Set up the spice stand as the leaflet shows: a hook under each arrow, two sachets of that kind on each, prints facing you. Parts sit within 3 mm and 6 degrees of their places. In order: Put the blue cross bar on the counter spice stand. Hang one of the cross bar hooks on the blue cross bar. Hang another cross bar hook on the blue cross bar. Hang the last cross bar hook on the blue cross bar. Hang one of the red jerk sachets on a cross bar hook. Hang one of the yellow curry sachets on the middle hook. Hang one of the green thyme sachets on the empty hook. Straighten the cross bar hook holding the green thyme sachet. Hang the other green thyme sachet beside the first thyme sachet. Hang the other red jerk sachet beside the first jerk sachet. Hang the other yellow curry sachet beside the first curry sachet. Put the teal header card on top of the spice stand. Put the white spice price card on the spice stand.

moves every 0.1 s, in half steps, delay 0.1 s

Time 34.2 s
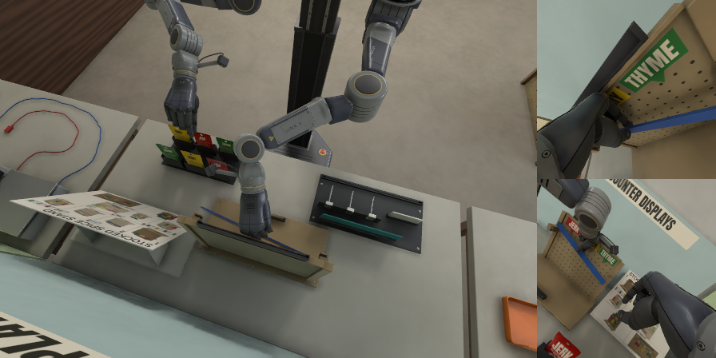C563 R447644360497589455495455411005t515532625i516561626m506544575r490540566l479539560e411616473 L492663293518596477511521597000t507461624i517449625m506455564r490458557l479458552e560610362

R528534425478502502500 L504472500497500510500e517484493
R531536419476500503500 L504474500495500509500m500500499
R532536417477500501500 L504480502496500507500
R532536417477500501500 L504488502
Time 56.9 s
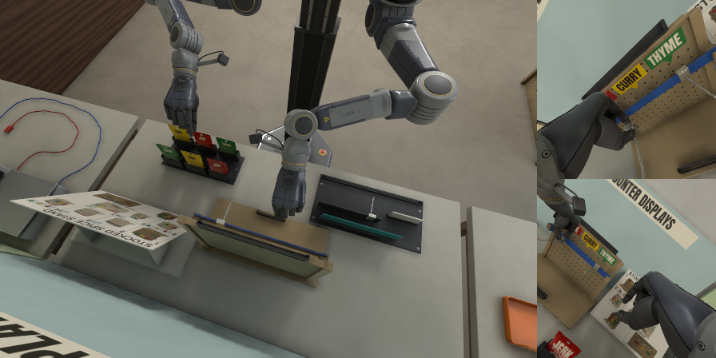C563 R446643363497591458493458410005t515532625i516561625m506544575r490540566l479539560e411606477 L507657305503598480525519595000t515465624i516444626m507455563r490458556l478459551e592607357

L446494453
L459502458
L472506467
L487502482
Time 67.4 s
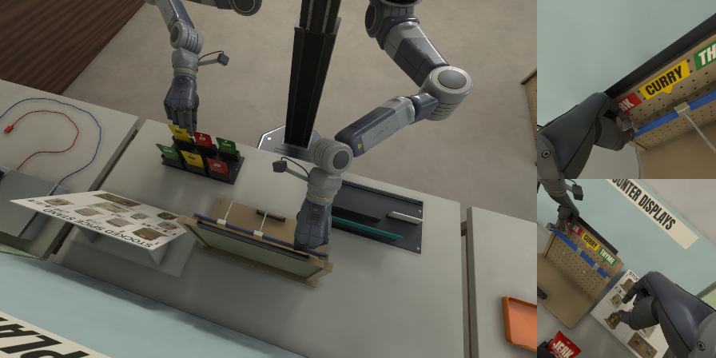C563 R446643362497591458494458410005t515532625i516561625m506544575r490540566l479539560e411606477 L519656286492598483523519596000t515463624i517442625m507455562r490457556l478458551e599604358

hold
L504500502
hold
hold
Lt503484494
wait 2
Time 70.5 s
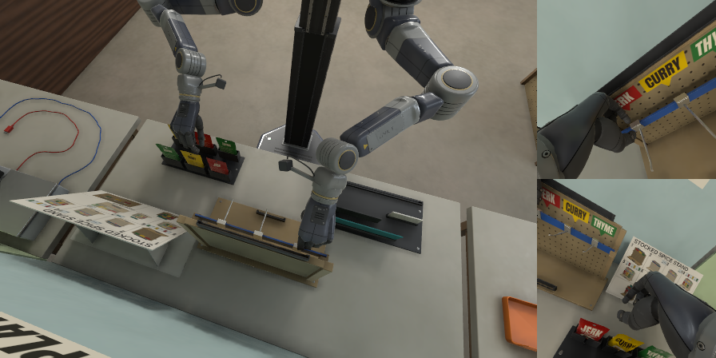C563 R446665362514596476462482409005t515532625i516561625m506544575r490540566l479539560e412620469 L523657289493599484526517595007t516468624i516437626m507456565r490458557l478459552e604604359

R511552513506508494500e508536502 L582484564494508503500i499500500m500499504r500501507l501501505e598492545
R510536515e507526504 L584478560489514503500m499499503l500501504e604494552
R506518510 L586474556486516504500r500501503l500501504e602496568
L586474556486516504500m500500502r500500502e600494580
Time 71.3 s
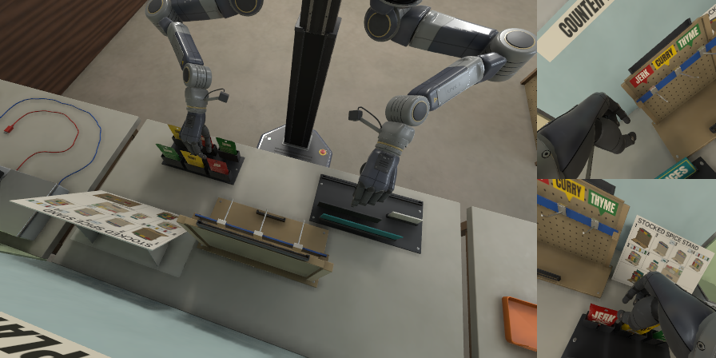C563 R448677365519596479455490411005t515532625i516561625m506544575r490540566l479539560e414627470 L558647313484594470541534584009t515470624i515436626m506456574r490460566l478461560e647601389

L561480539491512504500e535462584
L541488526494508503500e518464557
L520494513497504501500
hold
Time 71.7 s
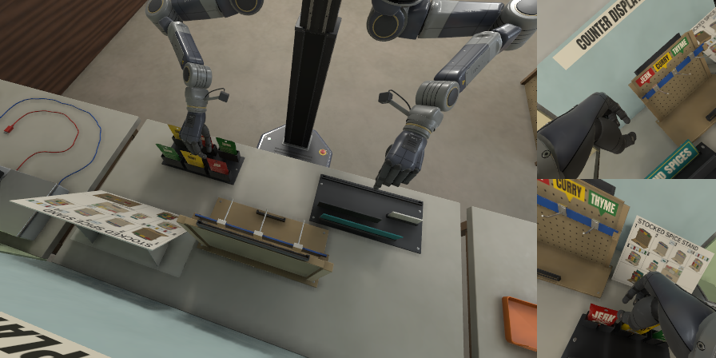C563 R448677365518596479455490411005t515532625i516561625m506544575r490540566l479539560e414627470 L572643322478591464548542577009t515470624i515436626m506456574r490460566l478461560e656594410

hold
hold
hold
R501498503
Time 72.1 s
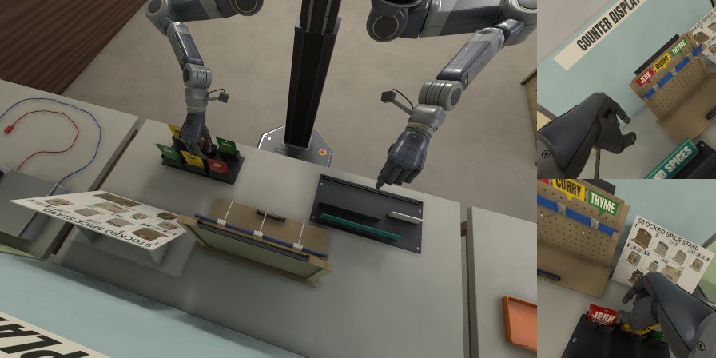C563 R448677365518596480455490411005t515532625i516561625m506544575r490540566l479539560e414627470 L572643322478591464548542577009t515470624i515436626m506456574r490460566l478461560e656593409

L500498504
R498500504
hold
hold
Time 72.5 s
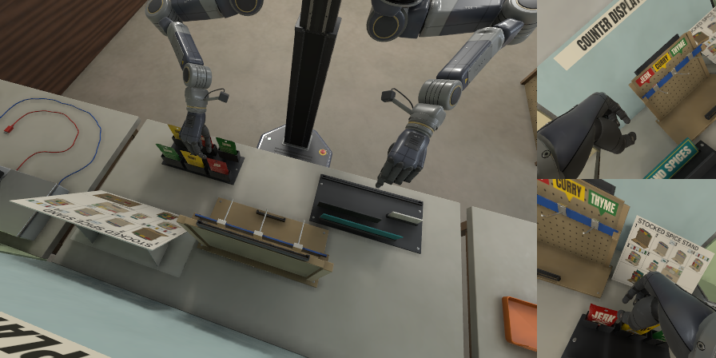C563 R448677365518596479455490411005t515532625i516561625m506544575r490540566l479539560e414627470 L572643322478591464548542577009t515470624i515436626m506456574r490460566l478461560e656593410

hold
R502512501
R502524501
R499530502
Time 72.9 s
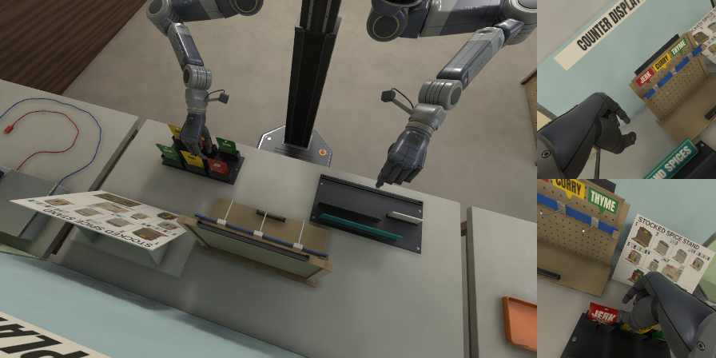C563 R448680365518596480455490411005t515532625i516561625m506544575r490540566l479539560e414629470 L572643322478591464548542577009t515470624i515436626m506456574r490460566l478461560e656593410

R498530504t500507499i500496500
R499524502
R499514502t500506499i500495500
R501506503t501504500i501495500
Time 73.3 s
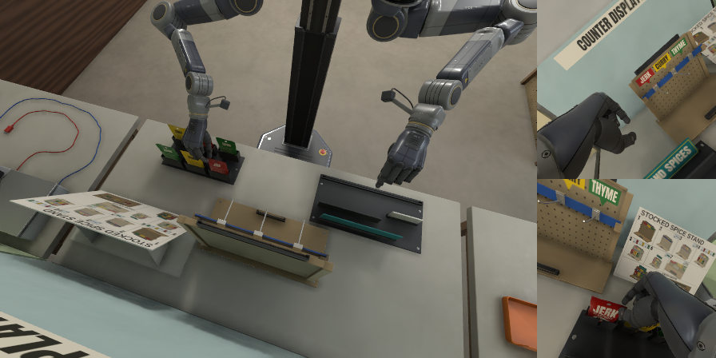C563 R448685365518596479456490411000t515539624i516557626m506543575r490540566l479539560e416633471 L572643322478591464548542577009t515470624i515436626m506456574r490460566l478461560e656593410

Rt500503500i500495500
Rt500502500
Rt501503499i501496498m500500499r500500499
Rt501507497i501492496m500500497r500500497l500500498
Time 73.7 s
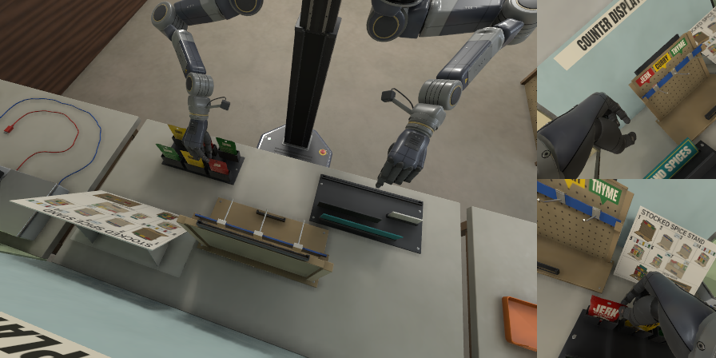C563 R448685366518596479455490411000t515540625i516555626m506543574r490540566l479539560e416633471 L572643322478591464548542577009t515470624i515436626m506456574r490460566l478461560e656593410

Rt501509496i501491496l501500497
R499496502t501509497i502491497m500500497r500500497
R499478502m500500497r500500497l501501498
R501458503m500500497r500500497l500500498e488468493
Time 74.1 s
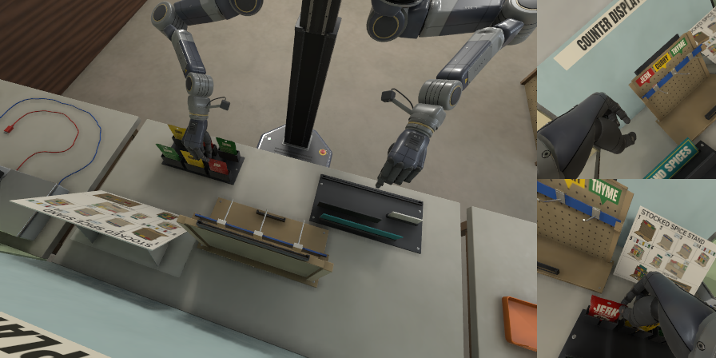C563 R448684366518596479455490411000t515541624i517554625m506544570r490540562l479540556e415632471 L572643322478591464548542577009t515470624i515436626m506456574r490460566l478461560e656593410

R502436501501500498500i501491497m500500497r500500497l500500498
R503420499
R520422488m500500497r500501497l500501498
R538436475499500497500e490466447
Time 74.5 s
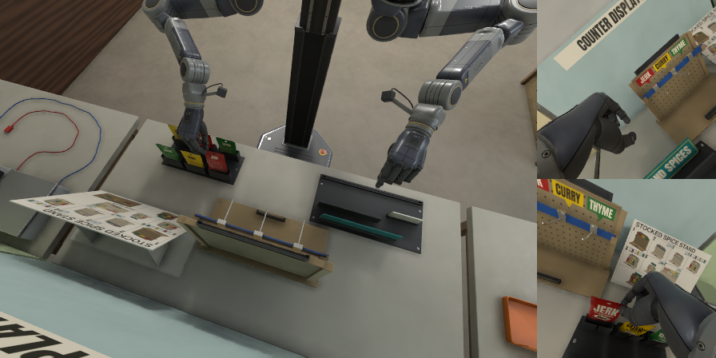C563 R448670365519596480455490411000t515541624i517554625m506544567r490540560l479540554e413624469 L572643322478591464548542577009t515470624i515436626m506456574r490460566l478461560e656593410

R561464457m500500497r500501498l500501498e498486418
R577488444499500497500e509504396
R585498437500502496500
R585500438500502496500m500501498r500501499l500501498
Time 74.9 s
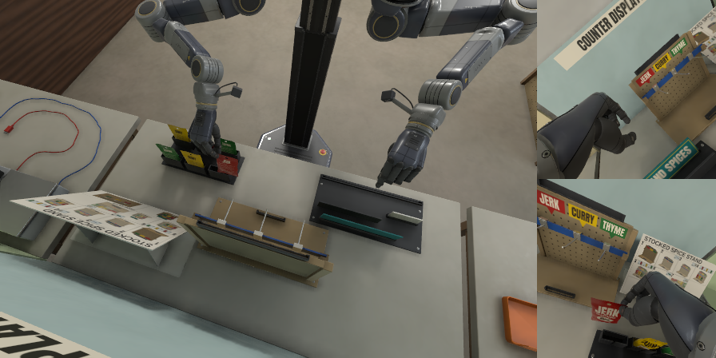C563 R463664354521596480455491411000t515541624i517554625m506544564r490541557l478541552e412621453 L572643322478591464548542577009t515470624i515436626m506456574r490460566l478461560e656593410

R584500440e537508395
R584500440499500497500e544500399
R584498440500500496500r499501499e552502405
R584498440500502496500e557502413
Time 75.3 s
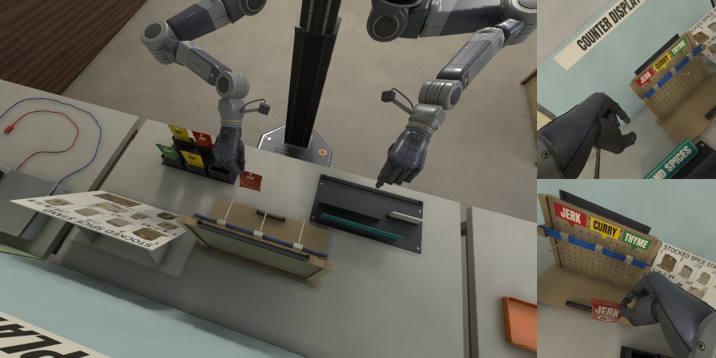C563 R482664340524595480454493411000t515541624i517554625m506545563r490542556l478542551e421623429 L572643322478591464548542577009t515470624i515436626m506456574r490460566l478461560e656593410

R584500440497502496500e564500418
R584498440497500496500e570498424
R584498440499500497500e573496430
R581498441499500497500e576496438
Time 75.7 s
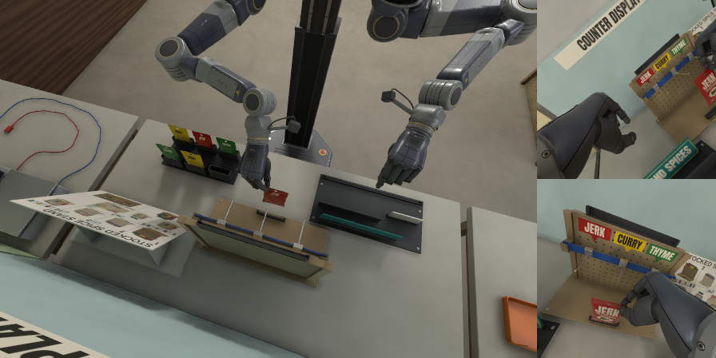C563 R501664326526594480453494412000t515541624i517554625m506545563r490542556l478542550e435622410 L572643322478591464548542577009t515470624i515436626m506456574r490460566l478461560e656593410

R571500442499500497500e575496447
R559500448e570496458
R545500458e557494469
R530500468e542496479
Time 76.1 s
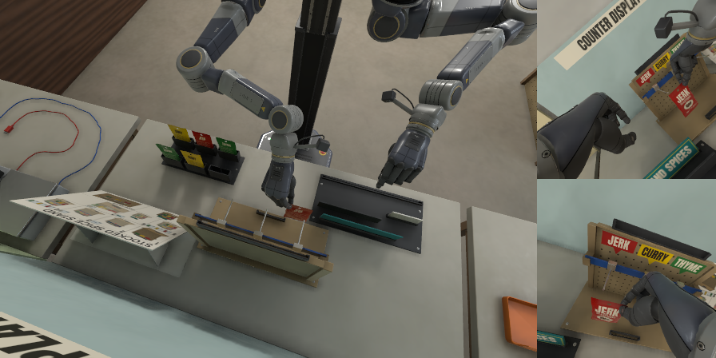C563 R517665313527594481453495412000t515541624i517554625m506545563r490542556l478542550e454621397 L573643322478591464548542577009t515470624i515436626m506456574r490460566l478461560e656593410

R516498483e523498490
Re505500498
hold
R496498503498500499500
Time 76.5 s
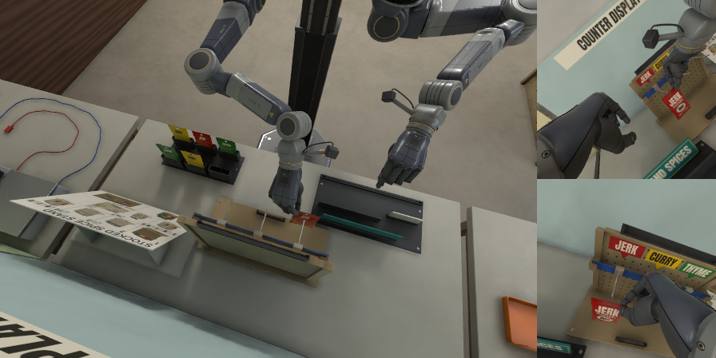C563 R520665310527594480453495412000t515541624i517554625m506545563r490542556l478542550e457620395 L573643322478591464548542577009t515470624i515436626m506456574r490460566l478461560e656593410

Rt502509497i501492497r500501500
R497500501
R495500493497500501500
R492498485
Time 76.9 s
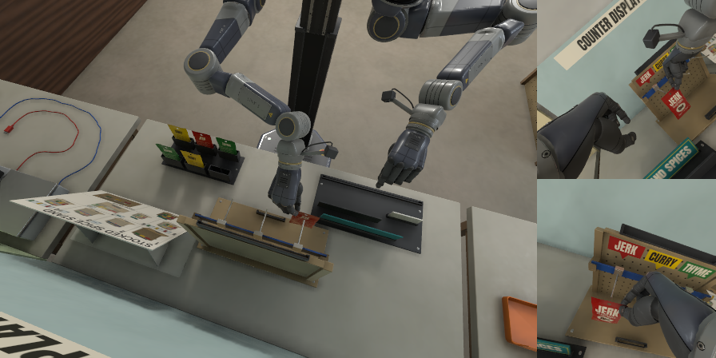C563 R519665310528594480453494412000t515541624i516554625m506545563r490543556l478542550e457621396 L573643322478591464548542577009t515470624i515436626m506456574r490460566l478461560e656593410

R490500481497500501500
R491502479
R492502477498500499500
R491502475
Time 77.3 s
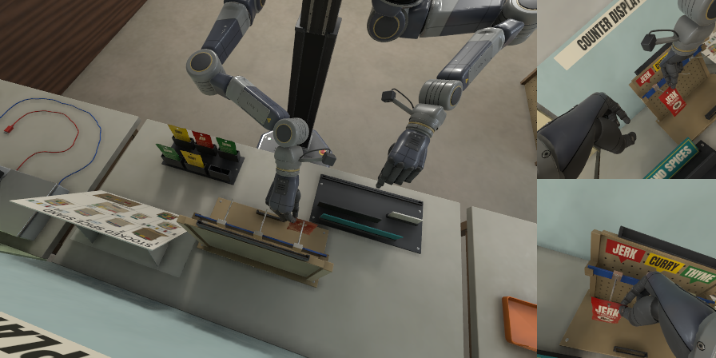C563 R517665304527594478453493412000t515541624i516554625m506545563r490543556l478542550e459621395 L573643322478591464548542577009t515470624i515436626m506456574r490460566l478461560e656593410

R488502471499500497500
R486500470e515492492
R486498470
R489498474498500499500
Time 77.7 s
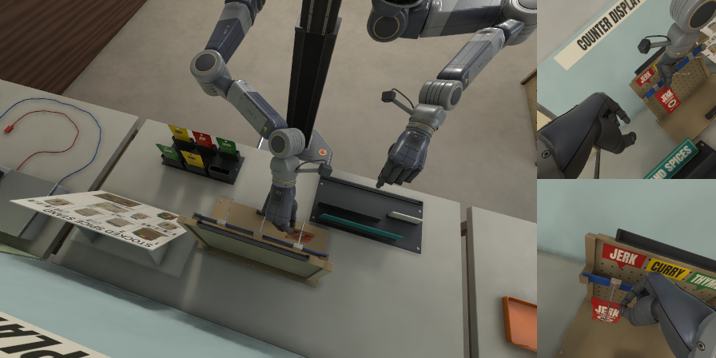C563 R515666297528593478453493412000t515541624i516554625m506545563r490543556l478542550e462620394 L573643322478591464548542577009t515470624i515436626m506456574r490460566l478461560e656593410

R493498487
R496498500498500499500
R498498504
hold
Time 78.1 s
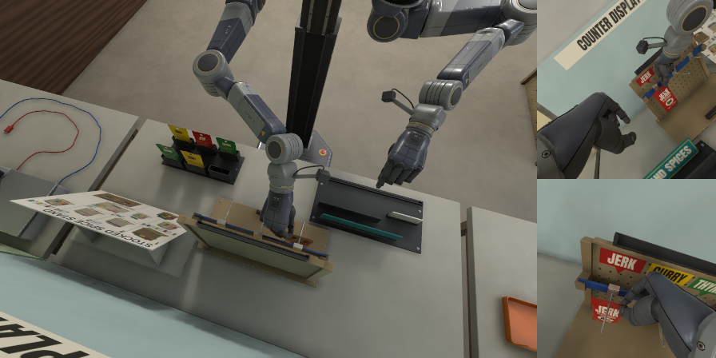C563 R514666294529593478454493412000t515541624i516554625m506545563r490543556l478542550e463620393 L573643322478591464548542577009t515470624i515436626m506456574r490460566l478461560e656593410

hold
hold
hold
R496498503
hold
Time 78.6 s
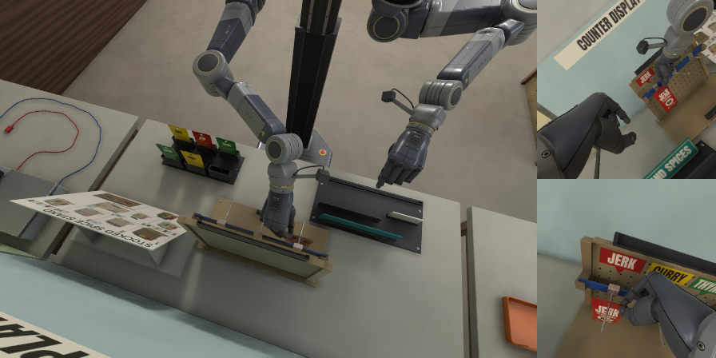C563 R514666294529593477454493412000t515541624i516554625m506545563r490543556l478542550e463620393 L573643322478591464548542577009t515470624i515436626m506456574r490460566l478461560e656593410

hold
hold
R501498503500496500500
R503498504503492499500t501507498i501494498
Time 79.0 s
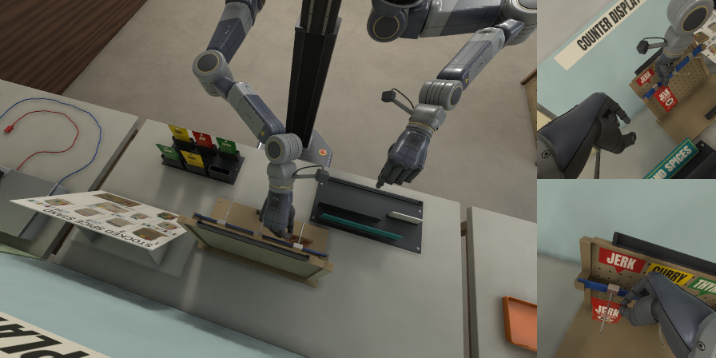C563 R514666294529593478454493412000t515541624i516554625m506545563r490543556l478542550e463620393 L573643322478591464548542577009t515470624i515436626m506456574r490460566l478461560e656593410

Rt500502499i500498499
Rt500499500i500501500
Rt500498500i500502500
R500494504t500498500i500502500
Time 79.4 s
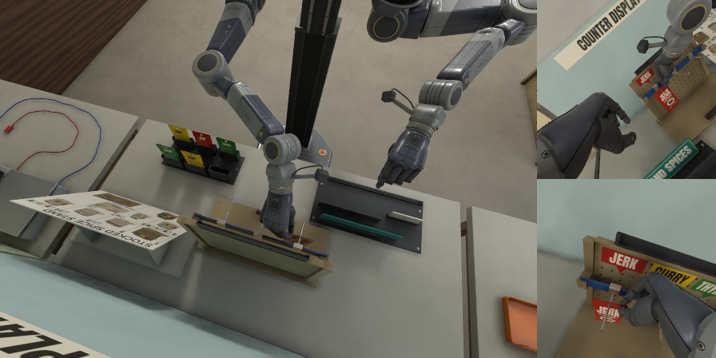C563 R514666294530593480457494410000t515539624i516555625m506545563r490543556l478542550e463620393 L573643322478591464548542577009t515470624i515436626m506456574r490460566l478461560e656593410

R500482504
R497468505t500497500i499504500
R488466519t500495500i499505500m500499505r500498504l500498503
R477472535m500499504r500499503l501497504
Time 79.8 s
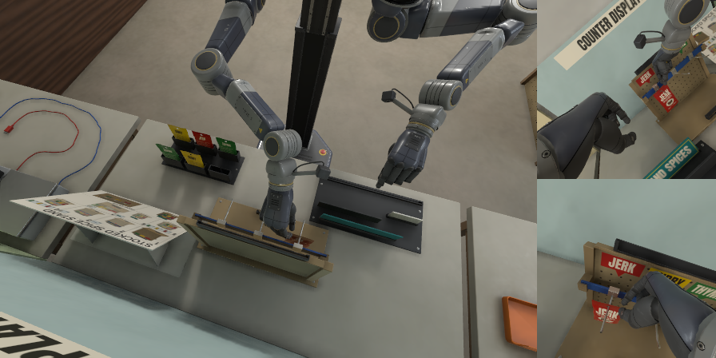C563 R514661296530593480457494410001t515536624i516559625m506544564r490542557l478542551e461618394 L573643322478591464548542577009t515470624i515436626m506456574r490460566l478461560e656593410

R462484559m500499507r500498506l500499504e437500525
R449494579m500500504r500500504l501500503e417504542
R443500587t500499500m500501504r500500504l500500502e417512551
R438502587501500503500m500500502r500500502l500500502e423514556
